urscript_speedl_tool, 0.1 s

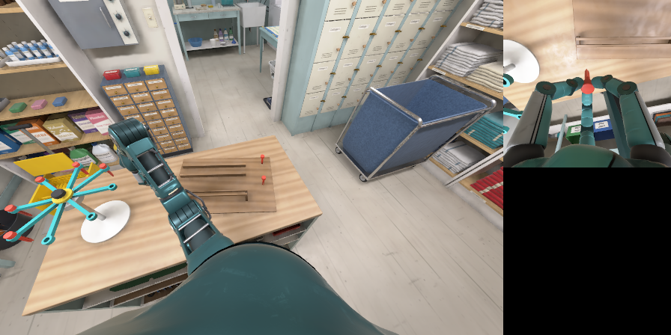R -355 501 347, 1 100 0, 88 -1 -48, 15, tips 0 -15 151, 14 8 152, -13 7 152. Base. Head 3 52. Camera 1561, 0 79 62, 100 0 0

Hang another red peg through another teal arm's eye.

speedl(in_tool([-0.243, -0.150, -0.085, -0.04, 0.02, -0.61]), a=5)
rq_move(226)
set_thumb([0.000, 0.000, 0.000])
set_index([0.000, 0.000, 0.000])
set_middle([0.000, 0.000, 0.000])
set_base([0.000, 0.000, 0.00])
set_head([0.00, 0.00])
